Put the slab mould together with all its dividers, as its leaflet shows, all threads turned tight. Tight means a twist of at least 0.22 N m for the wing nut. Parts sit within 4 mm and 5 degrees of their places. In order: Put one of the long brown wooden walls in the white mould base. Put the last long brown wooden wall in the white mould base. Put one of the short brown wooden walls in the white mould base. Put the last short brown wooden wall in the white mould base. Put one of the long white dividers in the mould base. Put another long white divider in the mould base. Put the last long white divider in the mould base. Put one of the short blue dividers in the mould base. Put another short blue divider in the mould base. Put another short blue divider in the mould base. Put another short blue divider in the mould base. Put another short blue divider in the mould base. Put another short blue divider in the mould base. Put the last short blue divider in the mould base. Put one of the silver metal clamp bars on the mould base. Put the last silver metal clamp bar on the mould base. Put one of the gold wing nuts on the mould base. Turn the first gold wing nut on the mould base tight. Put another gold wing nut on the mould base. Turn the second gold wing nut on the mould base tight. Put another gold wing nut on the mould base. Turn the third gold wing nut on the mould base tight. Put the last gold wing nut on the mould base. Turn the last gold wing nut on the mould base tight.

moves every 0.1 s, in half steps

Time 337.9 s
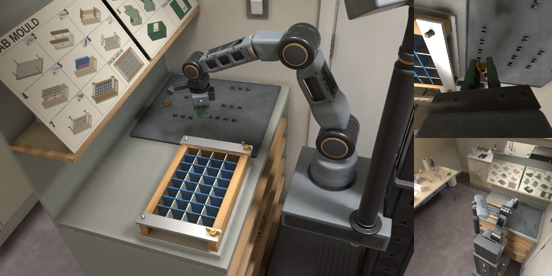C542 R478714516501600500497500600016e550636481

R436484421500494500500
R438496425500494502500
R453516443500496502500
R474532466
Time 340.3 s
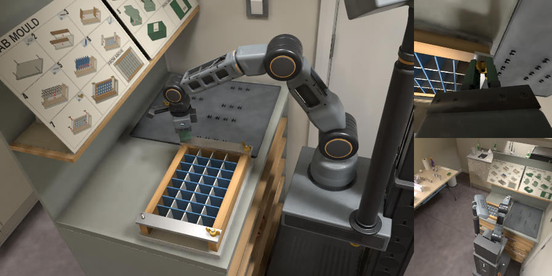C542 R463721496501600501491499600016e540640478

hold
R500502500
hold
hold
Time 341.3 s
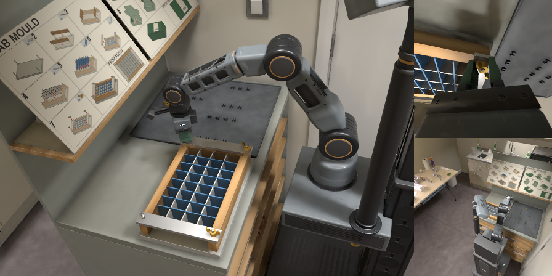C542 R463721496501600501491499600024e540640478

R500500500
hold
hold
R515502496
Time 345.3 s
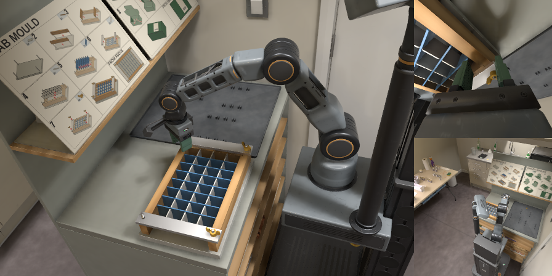C542 R460722489501600501441500581046e538641475

R554500562500490502500
R574498550500490500500
R562498517500492500500
R541500483500492500500
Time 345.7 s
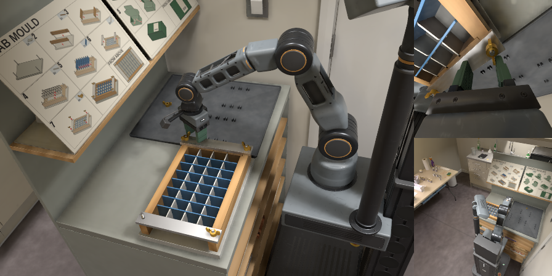C542 R473721496500600500435500576047e547636477

R525500465500492498500
R497500449500492498500
R456500435500492500500
R436500449500492500500
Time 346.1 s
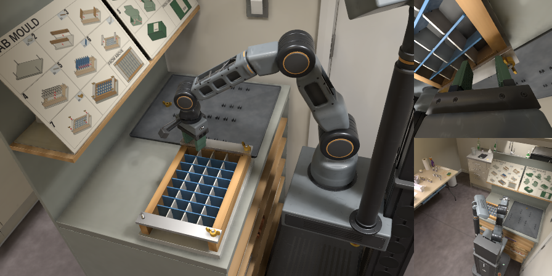C542 R469721485501600501431500572046e547636474

R440502480500492500500
R461500503500494500500
R483500508
hold
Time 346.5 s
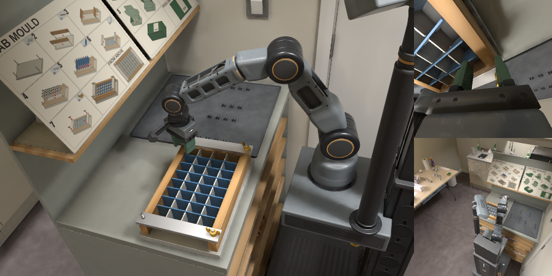C542 R462722485501600501428500570046e540640474

hold
R495500522500496500500
R493500539500492500500
R508500547500492500500
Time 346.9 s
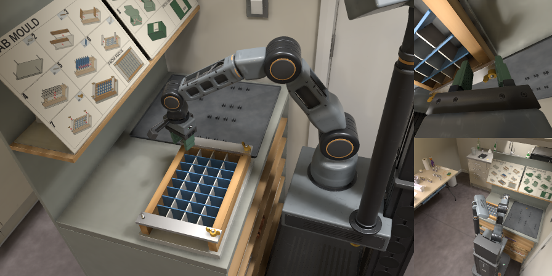C542 R461722490501600501426500567046e539641475

R523500541500492502500
R516502530
R499504520
R491504509
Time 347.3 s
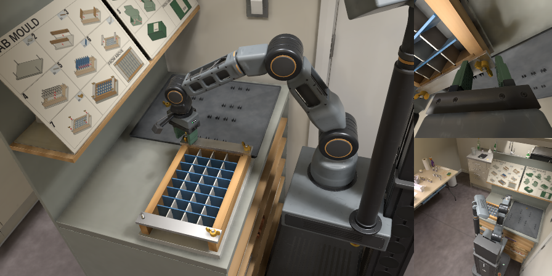C542 R463722496500600500424500565046e541640478

hold
R500500500
R500500500500500500474
hold
R500500500
hold
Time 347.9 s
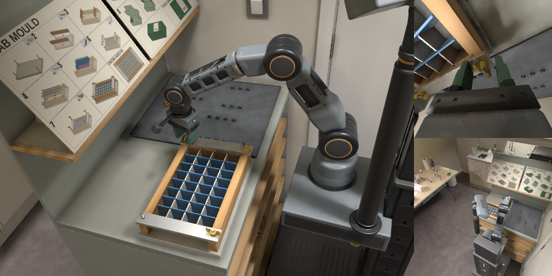C542 R463722496500600500424500565046e540640478

hold
hold
hold
hold
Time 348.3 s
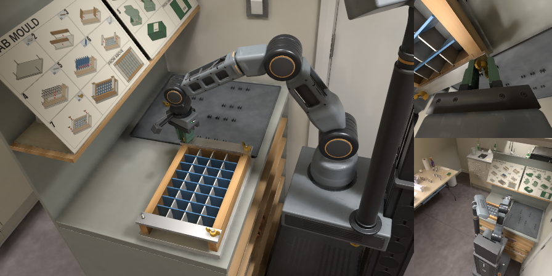C542 R463722496500600500424500565021e540640478

hold
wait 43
R500500498500536500500
R500500498500570500500
R500500498500582500500
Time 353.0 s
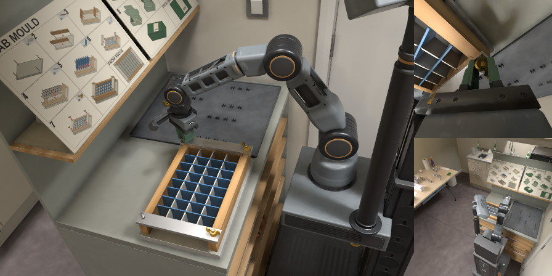C542 R463722496500600501444500583021e540640478

R500500498498582500500
R500500498498582500500
R500500498500584500500
R500500498500584500500
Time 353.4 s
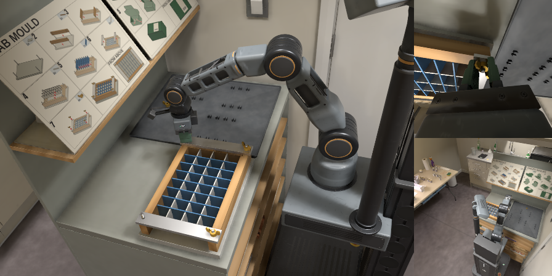C542 R463722496500600500504500600022e540640478

R500500498500582500500
R500500498500584500500
R500500498500576500500
R500500500498548500500
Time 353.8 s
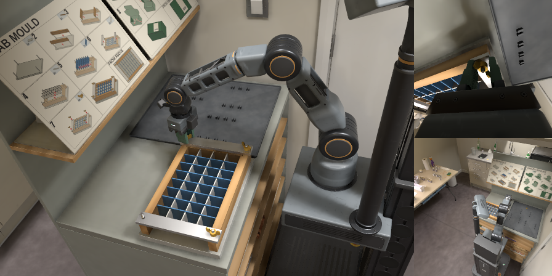C542 R463722496501600501559499580026e540640478

R500500500498520500500
R500500500500506500500
R500500500500502500492
hold
hold
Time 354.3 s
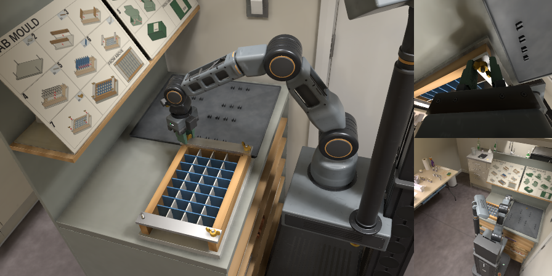C542 R463722496501600500565500576027e540641478

hold
hold
hold
R500500500500504500510
R500500500500504500507
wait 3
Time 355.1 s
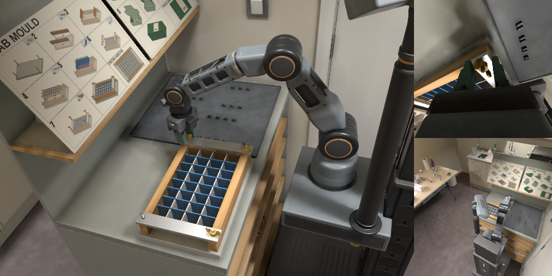C542 R463722495501600500565500576035e540640478

hold
hold
hold
R500470500
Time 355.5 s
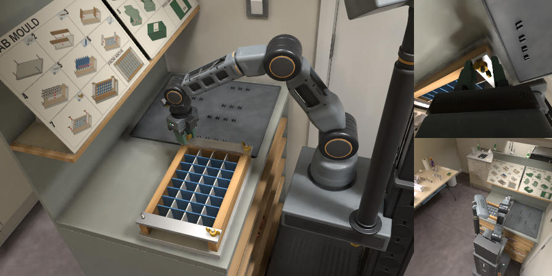C542 R463722496501600500566500575034e540640478

R497444504500500500504
R493448525501496504500
R487472553503492508500
R479500578505490511500
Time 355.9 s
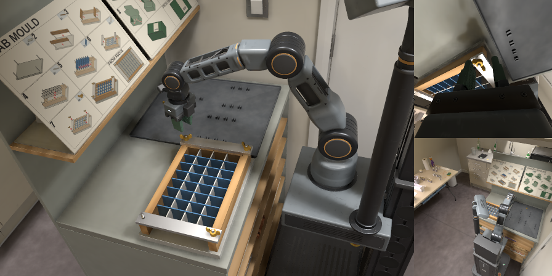C542 R461713504496600501563501578038e542640479

R475520593506488513500
R472528599508486513500
R473528597508486513500
R471528597508488515500
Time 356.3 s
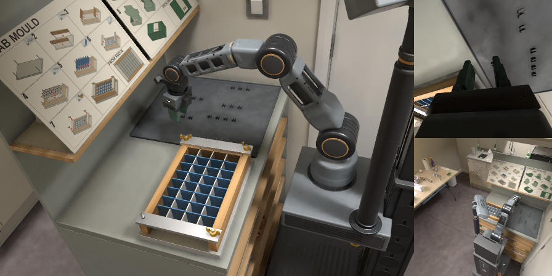C542 R455719525486599505554503584038e537645487

R468528599508488515500
R467528596508488513500
R463528596510486514500
R461528596510486514500
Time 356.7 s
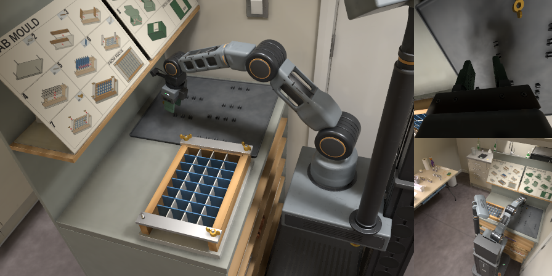C542 R447725546476597509545503589038e531654498

R461526596510488514500
R461526596510488514500
R461526594510488514500
R465522576509492511500
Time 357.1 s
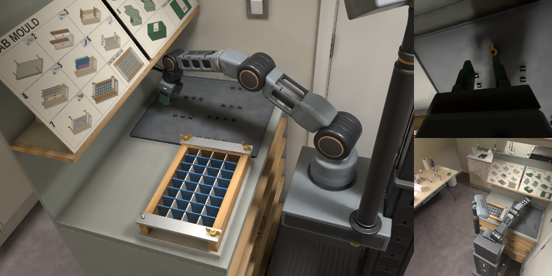C542 R440730565467593513538501592038e525670509

R474516555507494509500
R486508528
R495502509502498502500
hold
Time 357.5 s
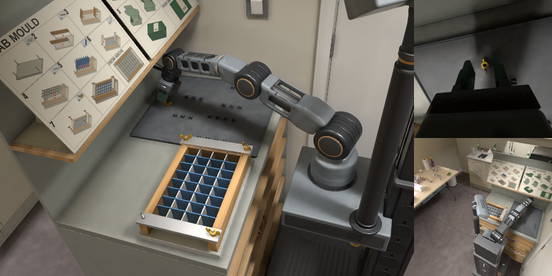C542 R436732572463592514535500594038e522681513

hold
hold
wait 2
R500524500
R500546500
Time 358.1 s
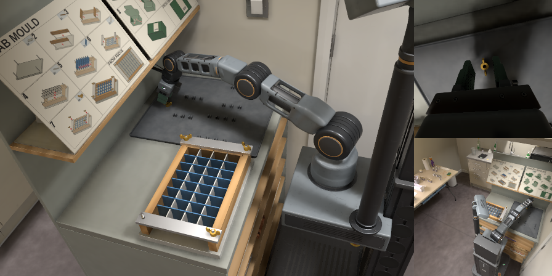C542 R436734572462592515535499594038e522681513

R500544500
R500526500
R500510500
hold
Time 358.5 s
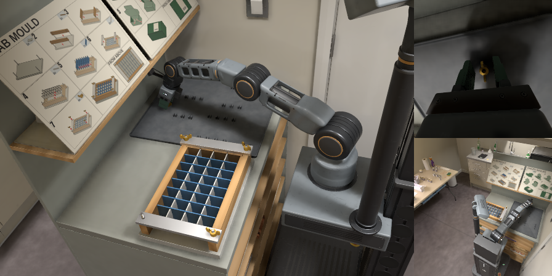C542 R436741572463592514535499594038e522682514

R500500500500500500462
hold
hold
hold
hold
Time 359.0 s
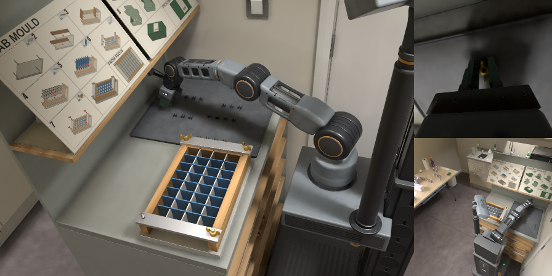C542 R436741572463592514535499594018e522682514

hold
hold
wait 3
R500480484500494498500
R501462462501488496500
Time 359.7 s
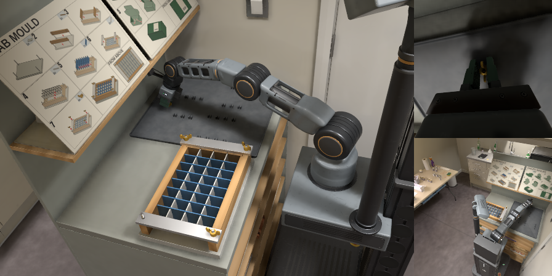C542 R436741572463592514534499594017e522681513

R502462430501478492500
R503476406502468488500
R502482395504464488500
R504482396502464488500
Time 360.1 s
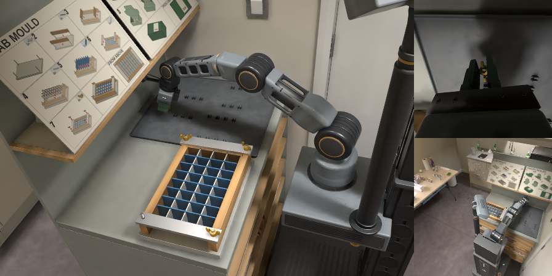C542 R437734555466594509516496599017e524667504

R504482398501464490500
R502484397499464492500
R502482395499464492500
R502482395499462492500
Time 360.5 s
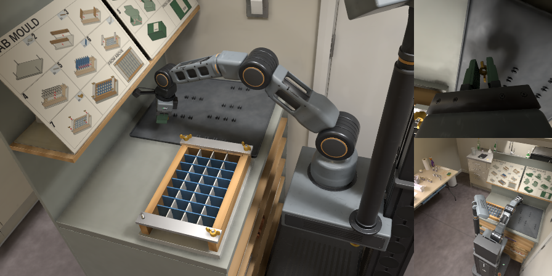C542 R437729529472596500484495599017e526658494

R502482395499462492500
R500482397499464494500
R500482397497464494500
R500482395497462495500
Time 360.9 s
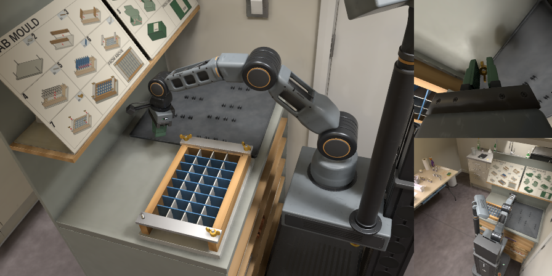C542 R438725506479597492456498590017e527653485

R500482397497462495500
R500482397497462495500
R498482395494460497500
R496482395494460499500
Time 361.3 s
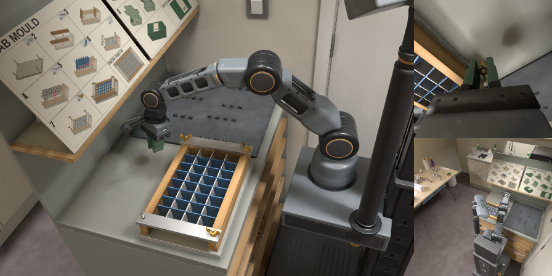C542 R438722486484598485435501576017e527651477

R496480397494460499500
R496480397494462501500
R496482397492462501500
R496480397492460501500
